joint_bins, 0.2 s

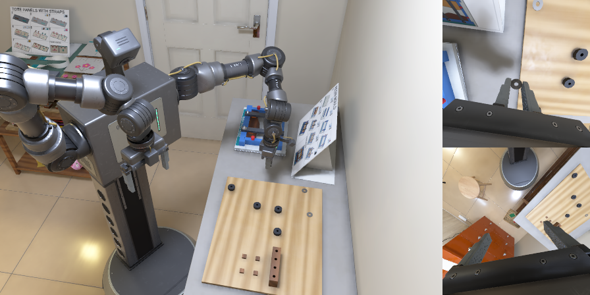R joints 161 17 -125 123 -43 52 -163, 364 -130 494, 0 0 -100, 0 100 0, 110. L joints 91 74 -114 122 -70 -12 -20, 353 460 110, 0 0 -100, 41 -91 0, 23. Torso joints 803. Base. Camera 1041 -512 1282, -52 52 -67, 71 70 -1

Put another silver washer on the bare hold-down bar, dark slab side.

128 128 128 128 128 128 128 255 127 163 129 133 127 126 97 27 128 128 128 128
